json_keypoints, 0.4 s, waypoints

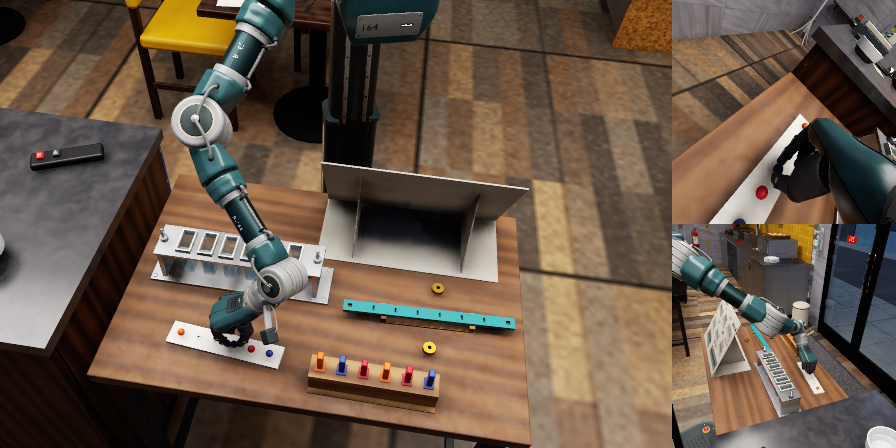R 525 -359 25, 0 0 -100, -16 -99 0, 3, tips 15 34 124, 16 59 126, 6 44 72, -10 40 64, -21 39 57. Base. Camera 1160 -298 1099, -64 14 -75, 17 98 4
{"arm": {"points": [525.3, -358.3, 145.2, 526.8, -347.4, 25.2, 523.2, -369.7, 25.2], "thumb": [15.1, 33.6, 124.2], "index": [16.0, 58.6, 125.7], "middle": [6.4, 43.8, 71.9], "ring": [-9.6, 40.2, 63.6], "little": [-21.0, 39.0, 57.5]}, "base": [0.0, 0.0, 0.000]}

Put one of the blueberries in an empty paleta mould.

{"arm": {"points": [491.0, -348.8, 212.7, 492.4, -339.2, 92.6, 489.3, -359.0, 92.7], "thumb": [16.0, 40.2, 122.4], "index": [16.9, 52.4, 123.5], "middle": [6.4, 43.9, 67.2], "ring": [-9.7, 40.2, 60.7], "little": [-20.5, 39.5, 54.7]}, "base": [0.0, 0.3, 0.000]}
